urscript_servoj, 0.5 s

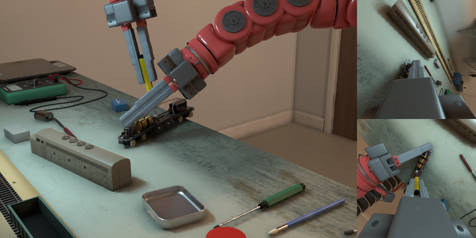R joints 64 32 -34 -7 20 -23 -45, 581 -240 952, -9 23 -97, 64 -73 -23, 10. L joints -29 9 -9 15 -47 -13 110, 653 -186 899, 79 -22 -57, 43 -45 78, 0. Torso joints 830. Camera 991 447 1140, -54 -78 -32, -82 58 -3
servoj([1.1223, 0.5575, -0.5990, -0.1265, 0.3513, -0.4004, -0.7882]) # right
rq_move(224) # right
servoj([-0.5014, 0.1558, -0.1637, 0.2570, -0.8286, -0.2205, 1.9230]) # left
rq_move(255) # left
set_torso([0.830])

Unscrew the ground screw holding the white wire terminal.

servoj([1.1003, 0.5598, -0.5900, -0.1318, 0.3560, -0.3965, -0.8451]) # right
rq_move(253) # right
servoj([-0.5001, 0.1566, -0.1639, 0.2558, -0.8266, -0.2212, 1.9218]) # left
